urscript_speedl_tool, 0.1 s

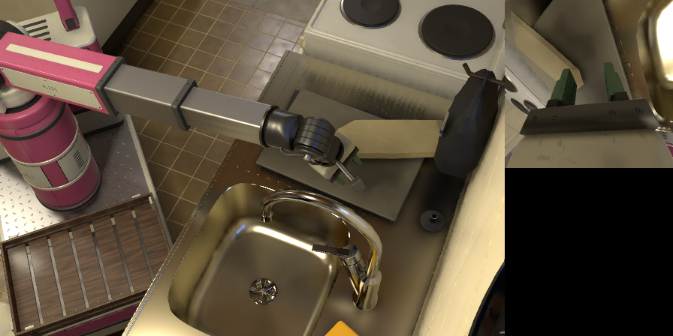R 140 1269 790, 41 90 14, -65 40 -64, 46. Camera 2163, -5 85 53, 100 6 0

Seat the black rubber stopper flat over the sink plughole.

speedl(in_tool([0.108, -0.025, 0.060, -0.31, 0.21, -0.59]), a=5)
rq_move(130)
